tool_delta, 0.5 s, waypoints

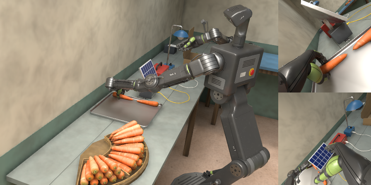R 323 526 1970, -82 49 -30, -21 24 95, 96, tips 15 -12 123, 21 106 124, 4 106 125, -13 107 122, -28 104 102. L -44 888 1920, 5 93 35, -35 35 -87, 33, tips 15 -23 124, 24 -71 126, 6 -71 125, -10 -40 66, -21 -39 60. Base. Camera 915, 4 41 91, 100 -9 0

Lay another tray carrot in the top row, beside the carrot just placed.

R500501500500500500500 L500500501500500500478t501489499i499510499m500507499r500500498l500500498 B500500500
